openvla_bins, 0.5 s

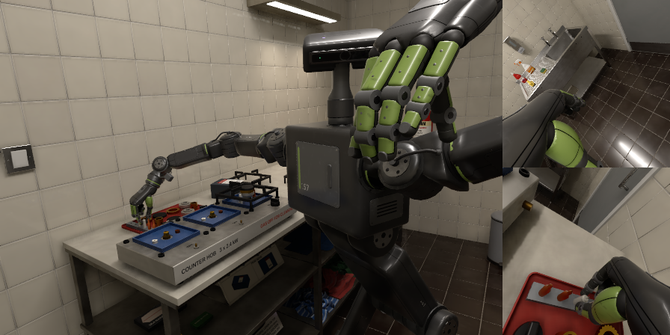R -414 205 1283, 6 97 21, -79 18 -58, 1, tips 15 36 126, 16 60 126, 6 44 74, -10 40 66, -21 39 60. L 148 -28 312, 6 97 21, 88 -15 44, 96, tips 15 12 123, 21 -106 124, 4 -106 125, -13 -107 122, -28 -104 102. Base. Camera 1350, -6 -98 -21

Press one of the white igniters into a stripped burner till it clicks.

128 128 128 128 128 128 0 129 136 125 130 120 125 128 128 124 128 128 124 129 129 125 128 128 128 128 128 128 255 128 128 128 128 128 128 128 128 128 128 128 128 128 128 128 128 128 128
